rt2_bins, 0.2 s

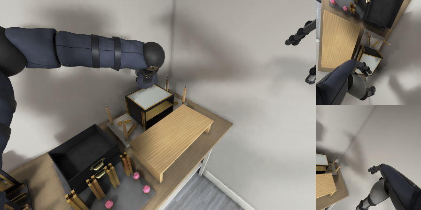R 518 -251 562, 42 4 -91, 90 8 42, 96, tips 15 -12 123, 23 106 124, 6 106 125, -10 40 66, -21 39 60. L 659 197 415, 89 44 -14, 12 6 99, 36, tips 15 -21 124, 24 -73 125, 7 -72 125, -10 -40 66, -21 -39 59. Base. Head 11 39. Camera 135 16 683, 77 15 -62, 19 -98 0

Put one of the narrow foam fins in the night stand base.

0 128 128 128 128 128 128 0 128 128 128 128 128 128 128 128 128 128 128 128 128 128 128 128 128 128 128 128 128 159 128 128 128 128 128 128 128 128 128 128 128 128 128 128 128 128 128 140 128 128
